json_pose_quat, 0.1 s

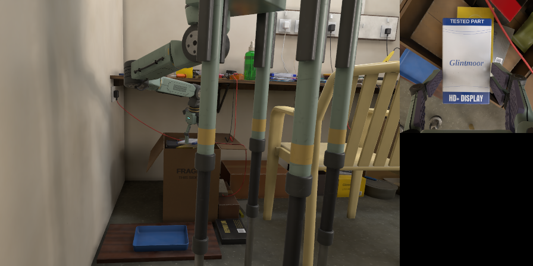R 599 -411 457, 14 -15 -98, -15 -98 12, 83. Camera -339 730 764, 61 -77 -18, -78 -62 3
{"arm": {"position": [0.599, -0.411, 0.457], "rotation": [0.068, 0.993, -0.068, 0.075], "gripper": 0.083}}

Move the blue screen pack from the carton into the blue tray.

{"arm": {"position": [0.586, -0.399, 0.481], "rotation": [0.070, 0.988, -0.063, 0.121], "gripper": 0.075}}
